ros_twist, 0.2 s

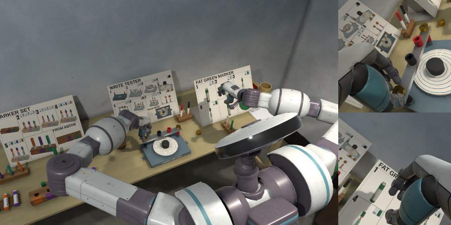R 733 -370 273, 44 -10 -89, 90 0 44, 30, tips 22 34 153, 33 84 154, 9 85 154. L 775 108 132, 0 0 -100, -71 71 0, 19, tips 26 -39 153, 34 -81 155, 8 -76 154. Base. Camera -269 465 1309, 66 -32 -67, -43 -90 1

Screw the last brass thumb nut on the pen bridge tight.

right_twist: {linear: {x: 0.080, y: 0.048, z: 0.182}, angular: {x: 0.08, y: 0.11, z: 0.13}}
right_gripper: {position: 0.026}
right_thumb: {thumb_x: 0.000, thumb_y: 0.031, thumb_z: -0.010}
right_index: {index_x: 0.000, index_y: -0.017, index_z: -0.003}
right_middle: {middle_x: 0.000, middle_y: -0.016, middle_z: -0.008}
left_twist: {linear: {x: -0.004, y: 0.016, z: 0.154}, angular: {x: -0.01, y: -0.06, z: 0.06}}
left_gripper: {position: 0.022}
left_thumb: {thumb_x: -0.004, thumb_y: 0.012, thumb_z: 0.000}
left_index: {index_x: 0.001, index_y: -0.011, index_z: 0.000}
left_middle: {middle_x: 0.000, middle_y: -0.015, middle_z: 0.001}
cmd_vel: {linear: {x: 0.000, y: 0.000}, angular: {z: 0.00}}
